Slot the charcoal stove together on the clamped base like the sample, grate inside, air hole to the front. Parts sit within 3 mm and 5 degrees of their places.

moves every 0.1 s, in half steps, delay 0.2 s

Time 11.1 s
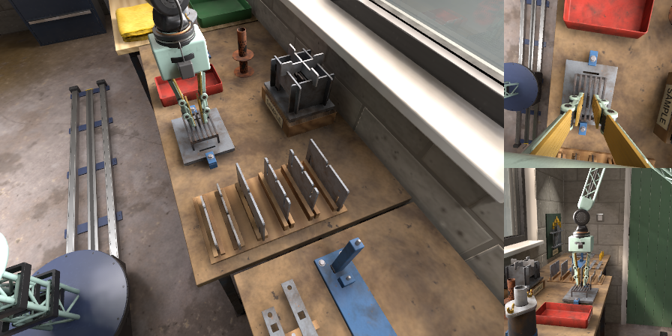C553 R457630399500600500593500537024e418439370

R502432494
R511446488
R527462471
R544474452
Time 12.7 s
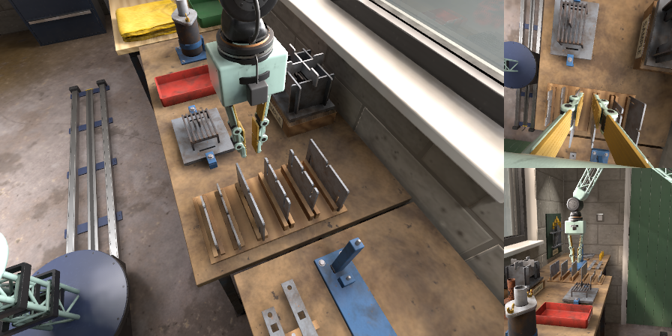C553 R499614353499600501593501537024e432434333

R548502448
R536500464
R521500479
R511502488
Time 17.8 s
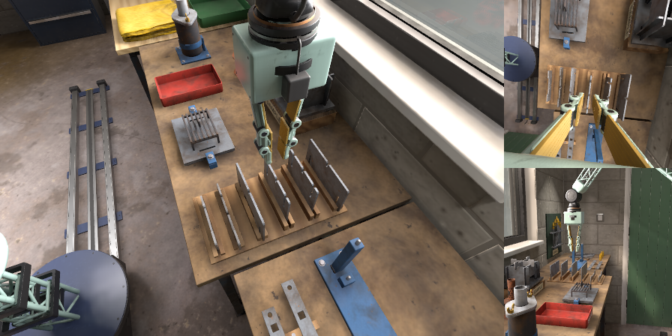C553 R512601339500600500594500534024e433431322

R504582494
R500564498500498498500
R500548500
R498532500
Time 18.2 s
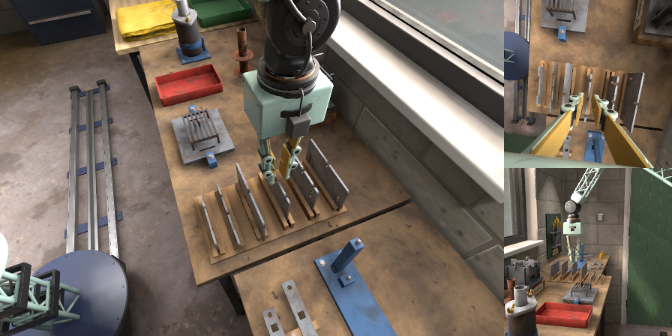C553 R513619338499600500593501536024e442443322

R500518500
R500508500
hold
hold
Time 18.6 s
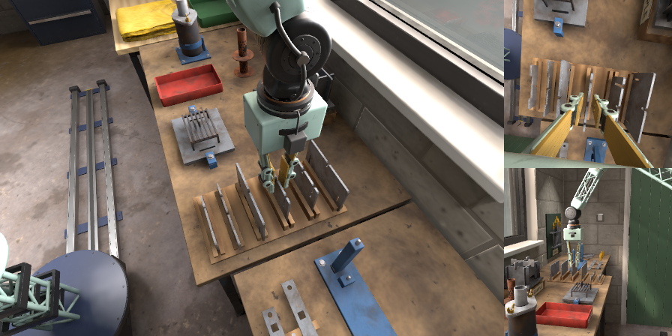C553 R513627338499600500593501537024e445448323

R500500500500500500476
hold
hold
hold
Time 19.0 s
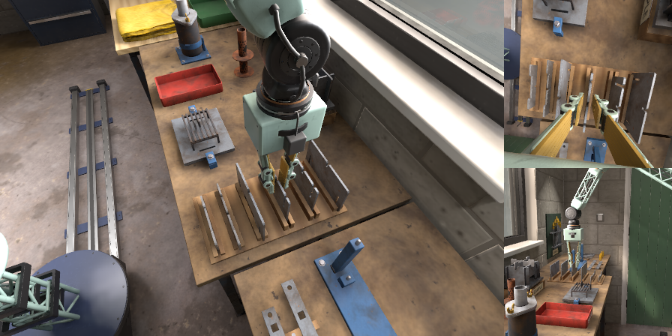C553 R514627338500600500593500537020e445448323

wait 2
R500498500
R500486500
R500468500
R500444500
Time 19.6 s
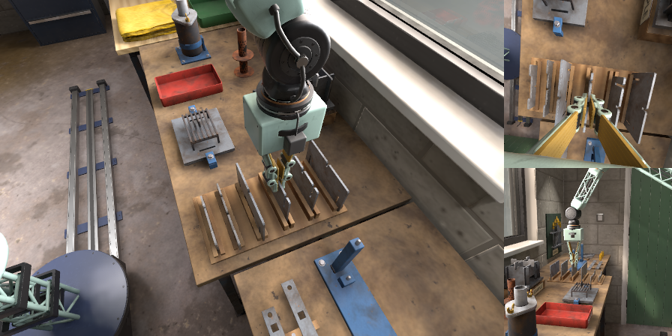C553 R514627338500600500593500537004e445448323

R500422500
R500406500
R500402500
R498416504
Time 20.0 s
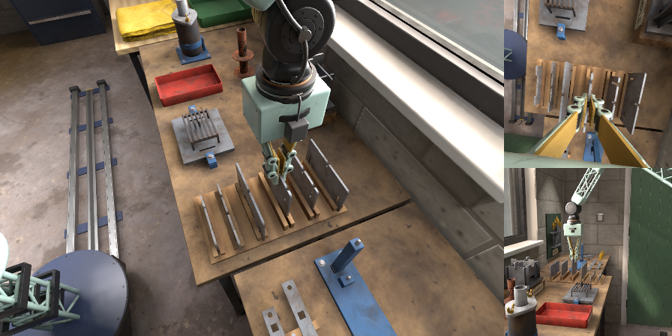C553 R513617338500600500593500537004e440441322

R490434510500504500500
R477452521500512500500
R465466530500520500500
R462478536500528502500
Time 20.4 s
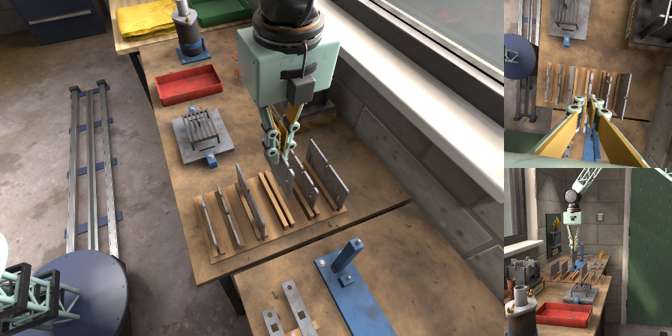C553 R513601339500600500593500536004e432430321

R462490534500534502500
R464496532500536502500
R462498532502536502500
R464496532502536502500
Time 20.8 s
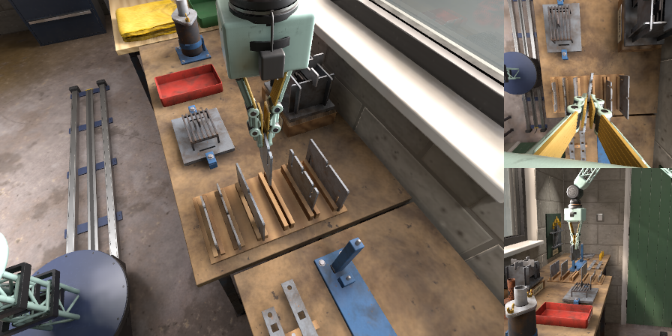C553 R505595346501600500599499516004e426424325

R464496532500536502500
R464496532500536502500
R462496532500536502500
R462496532502536500500
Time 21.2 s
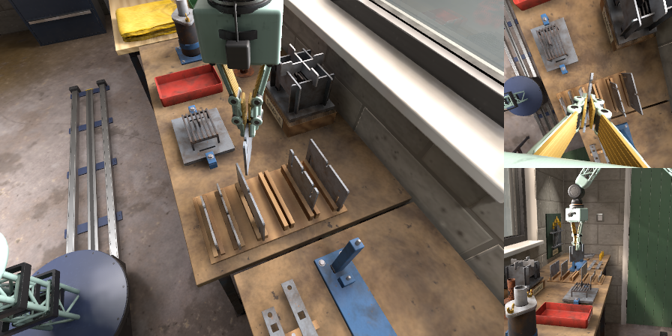C553 R497595353500600500599500488004e422422329

R464496532502536500500
R462498532500536502500
R464496534500536502500
R464496532500536502500
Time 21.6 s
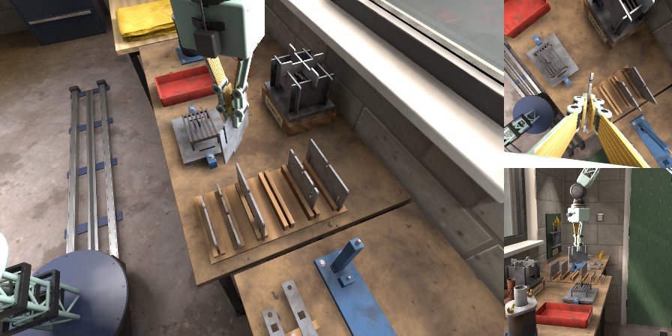C553 R489595360501600500592499461004e417419334

R462496532502536502500
R464496532502536502500
R462496532500536502500
R462496532500536500500
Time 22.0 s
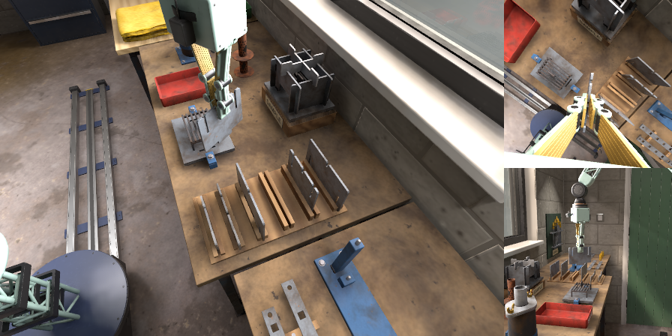C553 R481595368500600500577499436004e413417338

R464498532502536500500
R462498532502536502500
R464504532500534502500
R462514534500528502500
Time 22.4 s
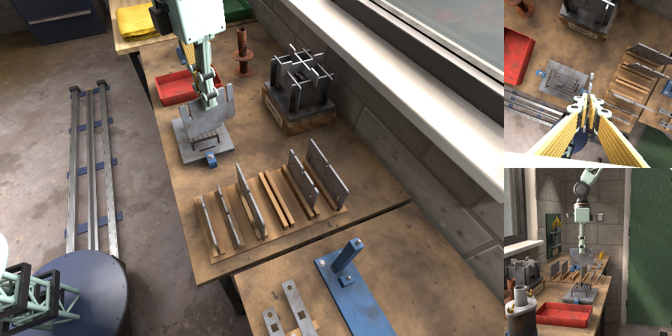C553 R473595375501600500556499417004e409415343

R467530530502518502500
R479550519502508502500
R492564508
R498574502
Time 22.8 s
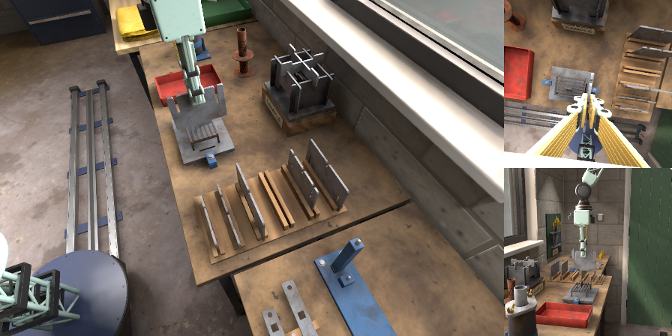C553 R465599382501600500538500407004e407416349

R498572500
R500558500
R500538498
R498520498
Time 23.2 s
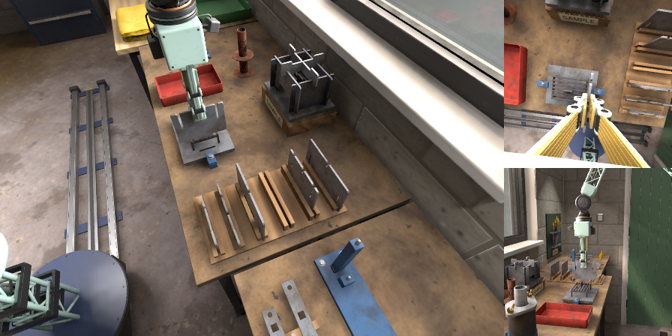C553 R464613383499600500537500407004e415426354

R500508500
hold
hold
R500504498
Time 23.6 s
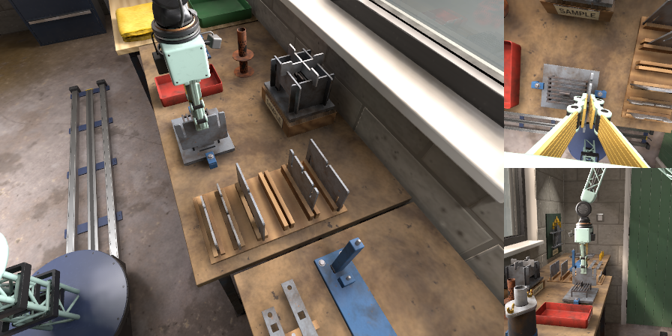C553 R464621383500600500537500407004e419431356

R500512498
R500514500
R500510500
R500508500
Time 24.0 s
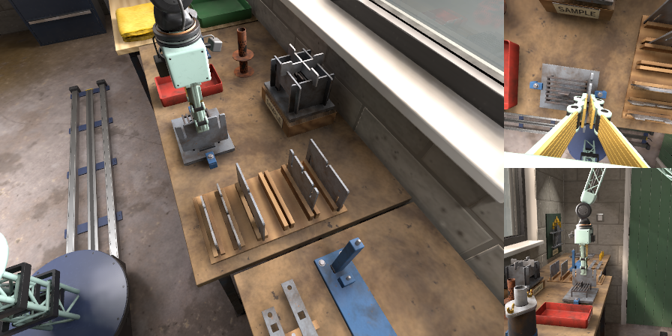C553 R464623383499600500537500407004e420432357

R500510500
R500510500
R500508500
hold
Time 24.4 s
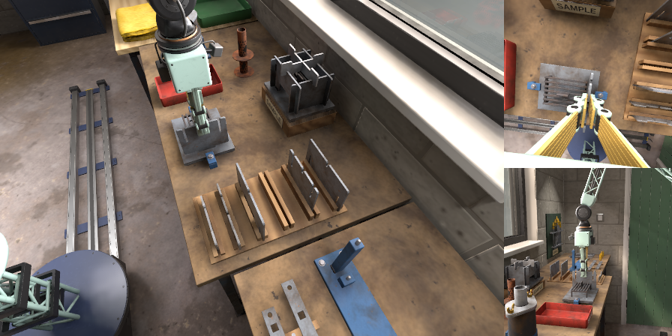C553 R464626383500600500537500407004e421434358

hold
R500500500500500500518
R500498500
R500488500
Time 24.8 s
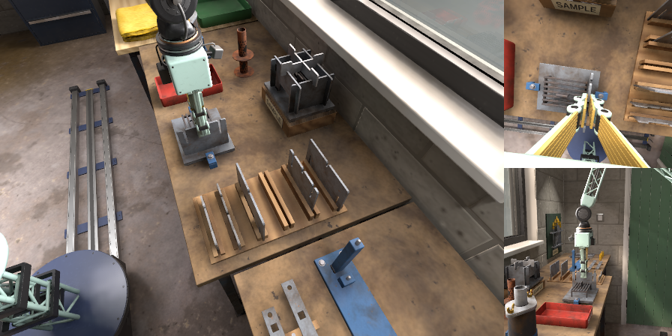C553 R464627383500600500537500407004e422435358

R498474500
R500456500
R504444498
R517448489500498500500
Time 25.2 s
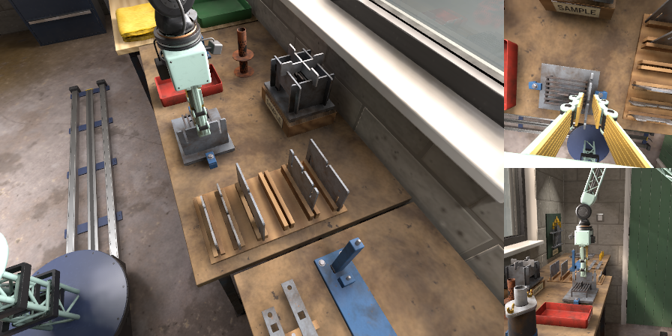C553 R464623383500600500537500407024e420433357

R529460481500494500500
R543478474500482502500
R551490472498470502500
R551498470498466500500
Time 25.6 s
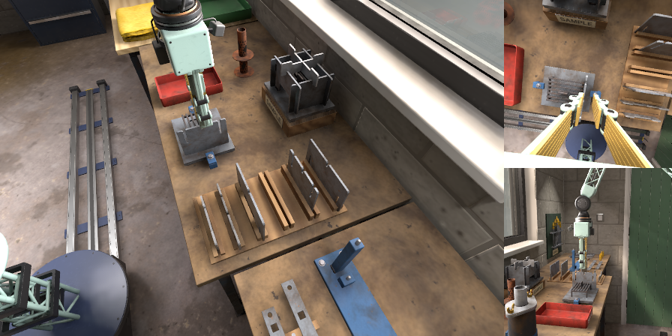C553 R467614381500600501539500408024e416426352

R547502472500464498500
R545502472500464498500
R547502474500464498500
R547502474500464498500
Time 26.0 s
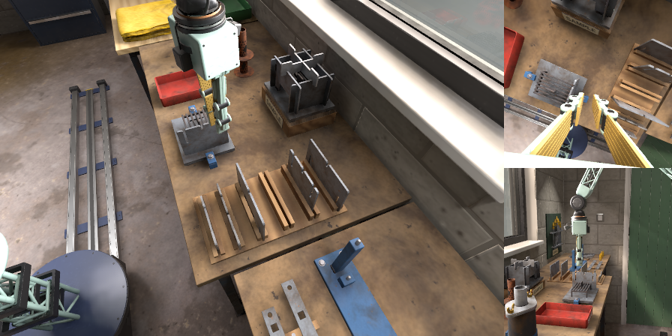C553 R478612375499600500560501420024e421428347

R547502472498464498500
R545504472498464498500
R545502474500464498500
R547502472500464498500
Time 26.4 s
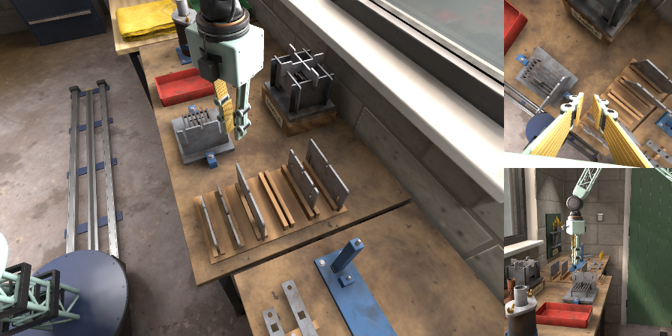C553 R489613368499600500582501443024e426431342

R547502472500464498500
R545502474500464498500
R545502472500464498500
R545502474500464498500
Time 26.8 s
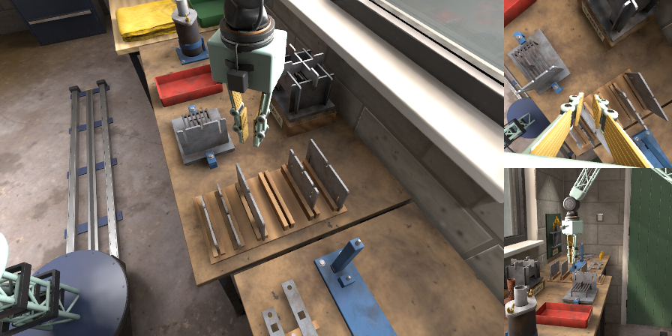C553 R499613362499600500595501468024e431435338

R547502472500466496500
R545502472500466496500
R545502474498464498500
R547504474498464498500
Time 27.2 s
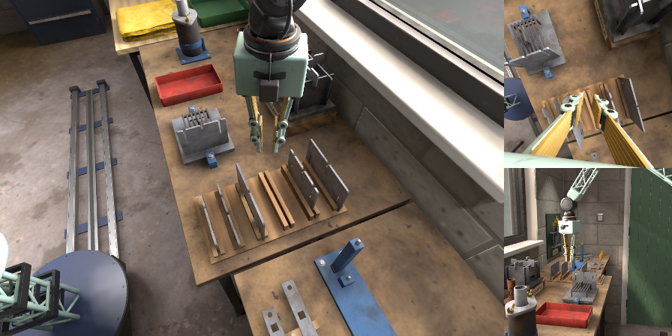C553 R510613356499600501600501495024e436439333

R547502474500464498500
R547502470500466498500
R549504470500468498500
R545502474500478498500
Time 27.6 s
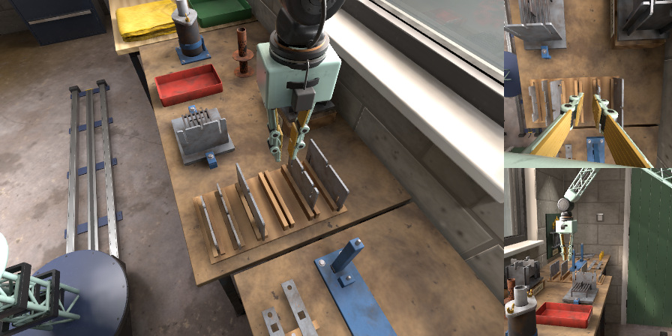C553 R520614350499600500597501523024e441444329

R537500478500488496500
R523502485
R512502493
R506500498
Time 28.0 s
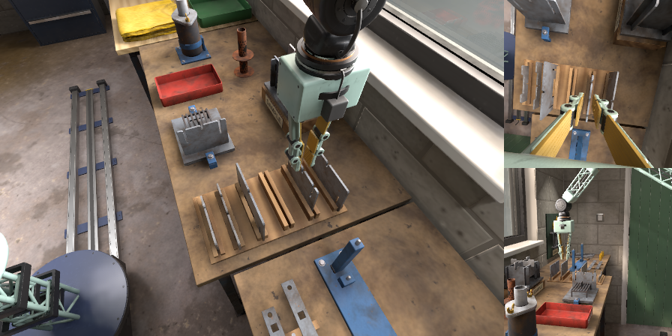C553 R529614345499600501593500537024e445449325

hold
hold
hold
R498510502
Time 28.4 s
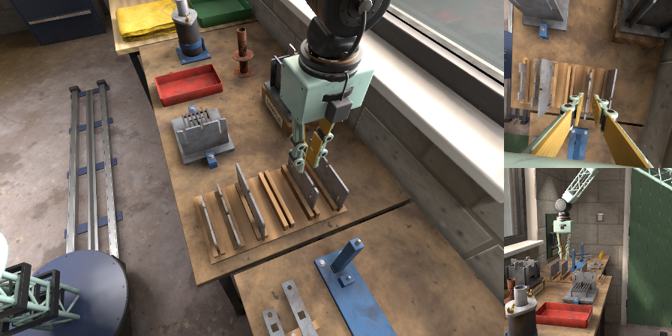C553 R530614344500600501593499537024e446449324

R500520502
R500536502498500502500
R500544500
R500544500
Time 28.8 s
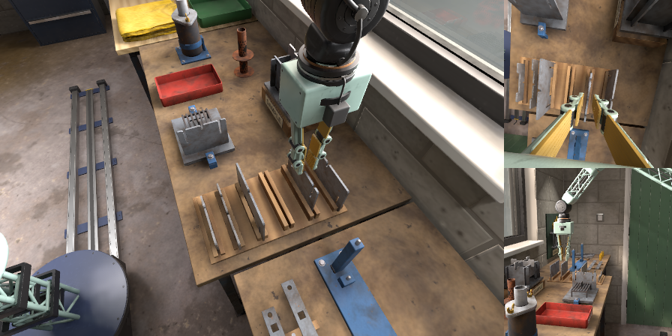C553 R530617344500600500593500537024e446450325

R500534500
R500522500
R500516500
R500510500
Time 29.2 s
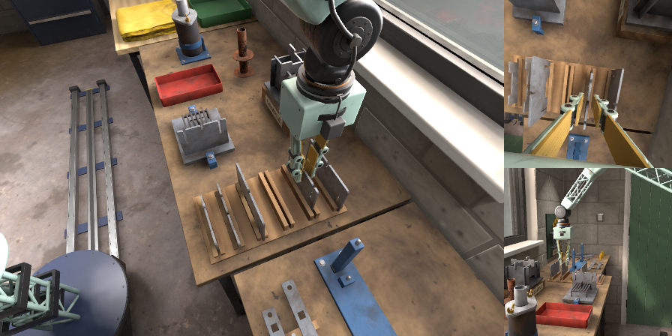C553 R530626344499600500593501537024e450456326

hold
hold
R500498500500500500476
hold
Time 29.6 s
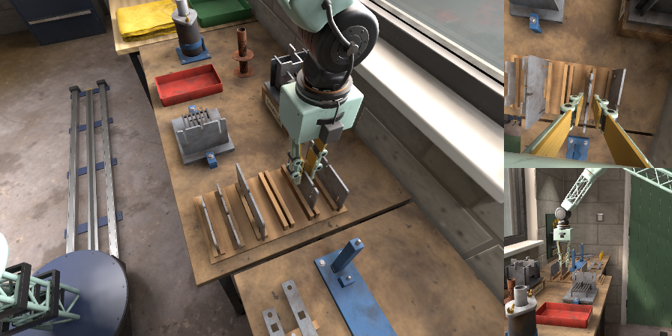C553 R530628344499600500593501537024e451458326

hold
hold
hold
hold
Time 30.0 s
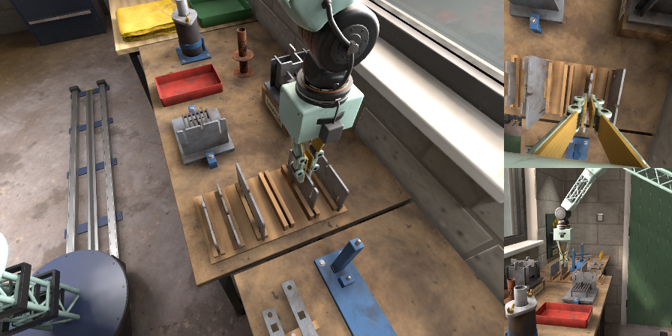C553 R530627344499600500593501537004e451458326

R500498500
R500488500
R500472500
R500444500
R500420500
R500404500
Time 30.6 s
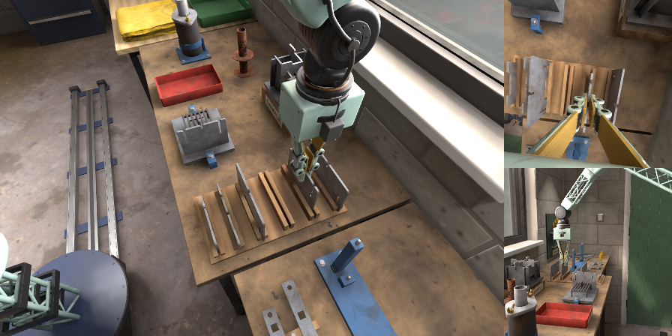C553 R530626344500600500593501537004e450456326

R498400500
R496412504
R490428510500502500500
R473450527500508500500
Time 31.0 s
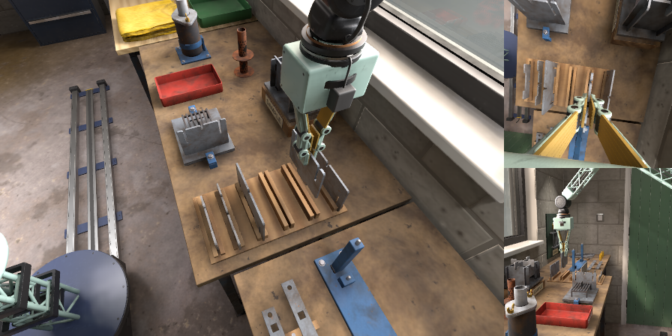C553 R530607344500600500593500537004e443445325

R456464542500516500500
R446480550500526500500
R439490553500534502500
R439496553500538504500
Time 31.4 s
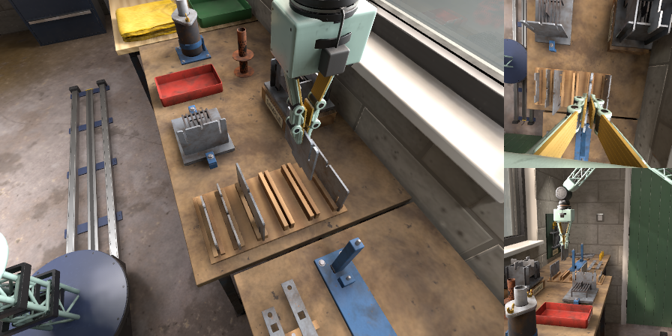C553 R524595350501600500595499530004e435435326

R439496555500538504500
R441498553502536502500
R441498553502536502500
R439496553502536504500
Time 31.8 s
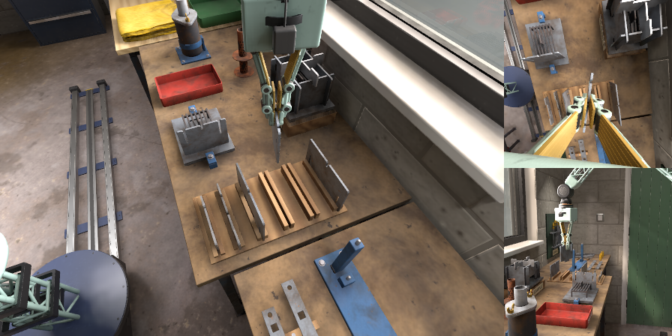C553 R511594362501600499600499503004e428430334

R439496553500538504500
R439496553500538502500
R439496553500536502500
R441496553502536502500
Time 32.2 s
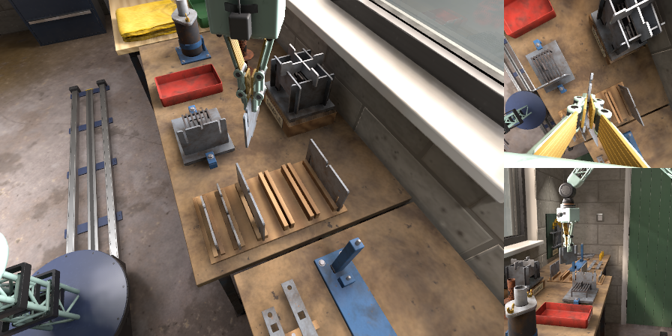C553 R498595373500600500597500475004e421426341

R441498553502538502500
R442496551502538502500
R441496553502536502500
R439496553500536504500
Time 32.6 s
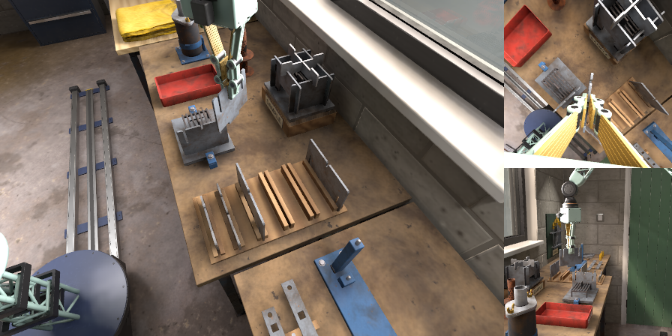C553 R485595385501600500585499448004e414422348

R439496553500538502500
R441496553502538502500
R439496553502536502500
R439496553502536502500
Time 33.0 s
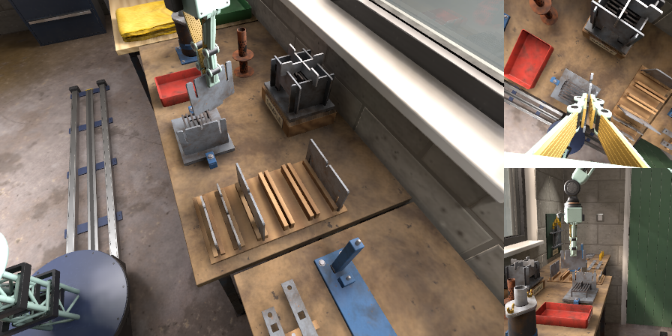C553 R473594395500600499570499428004e407420356

R439500555502536502500
R444510551502526502500
R452522544500516502500
R469542529
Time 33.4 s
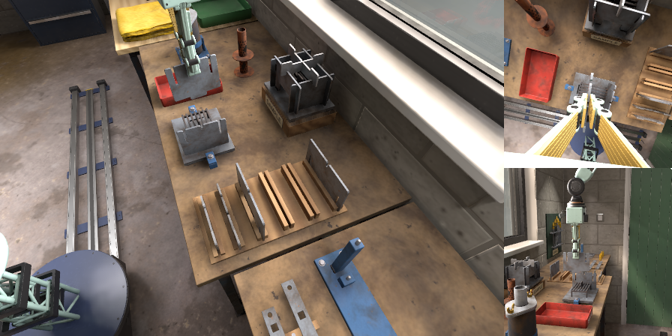C553 R458595409500600500543500410004e400418363

R483558513502502502500
R496574504
R500580500
R500570498
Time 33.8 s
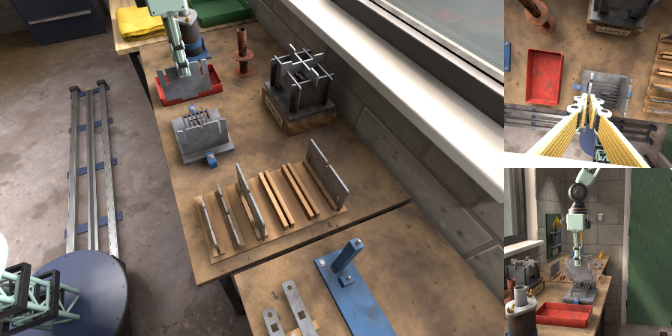C553 R451604416500600499536499407004e399423371

R500550498
R500524498
R500512500
hold
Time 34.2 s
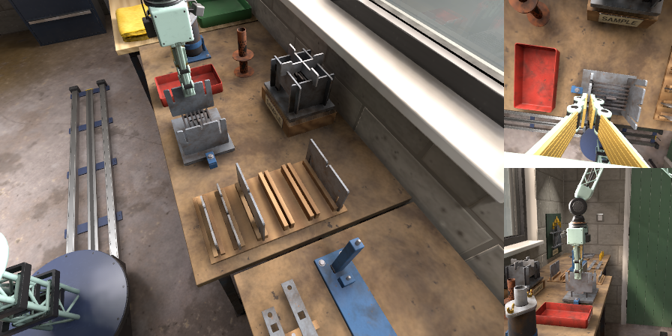C553 R451619416499600500536500407004e406433376

hold
hold
hold
R502504498
R502512498
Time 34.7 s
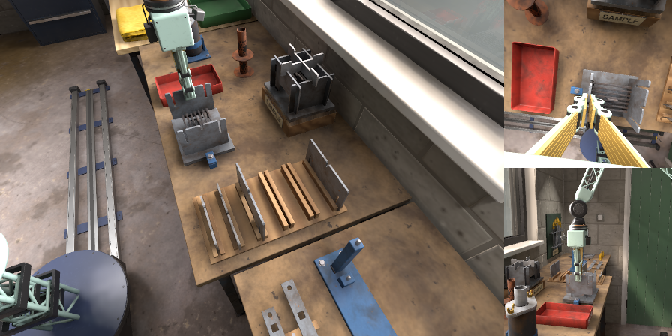C553 R451621416499600500537500407004e407434377

R500514498502500500500
R500510498
R500510498
R500512500
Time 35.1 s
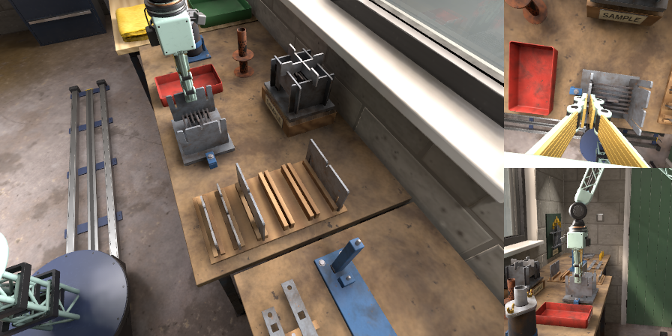C553 R451624415499600501536501407004e408436378

R500510502
R500506500
hold
R500498500
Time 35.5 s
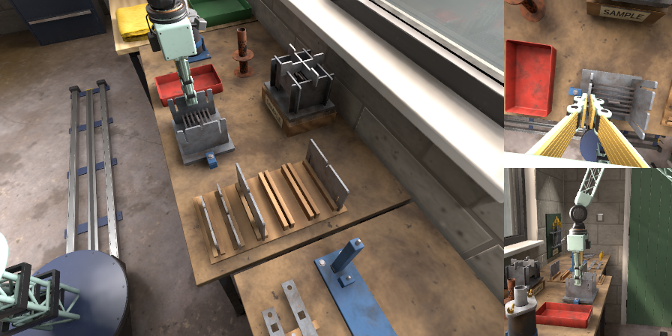C553 R451627415499600501537501407004e410438379

hold
hold
R500500500500500500518
R500498500
R500488500
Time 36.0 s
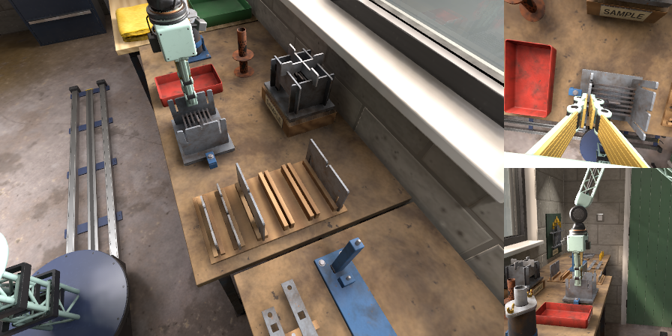C553 R451627415499600501537501407004e410438379

R500474500
R500454498
R502442494
R509448482500498500500
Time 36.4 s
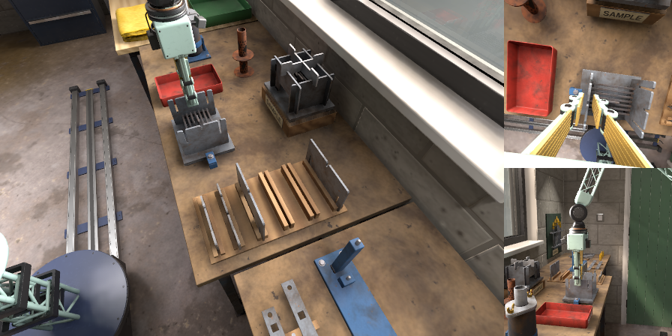C553 R451626415499600501537501407024e409436378

R520462467500494500500
R528480447498484502500
R533492435498472502500
R535502436500466500500
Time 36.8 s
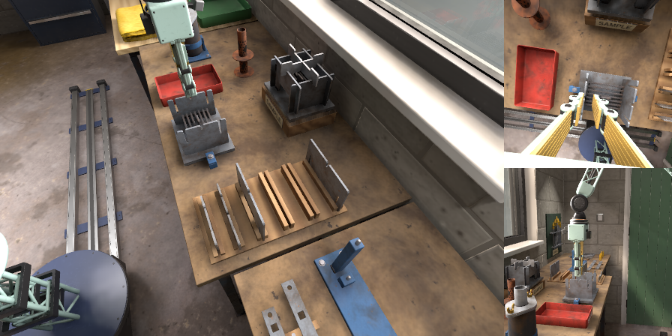C553 R452614413500600501538501407024e406428371

R535504440500464500500
R533502439498462500500
R533504439498462498500
R533504439498464498500
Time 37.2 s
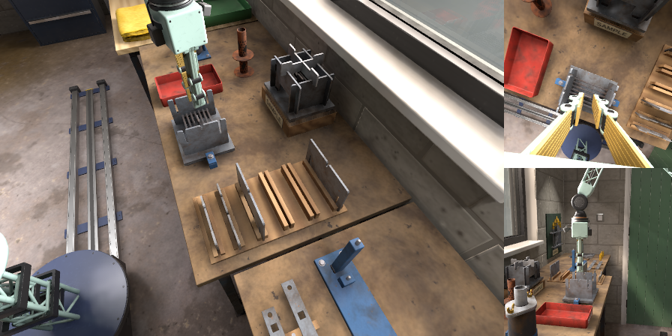C553 R461613398499600502559502420024e411427362

R533504439498464498500
R535506440498464500500
R533504439498464500500
R533504441498462498500
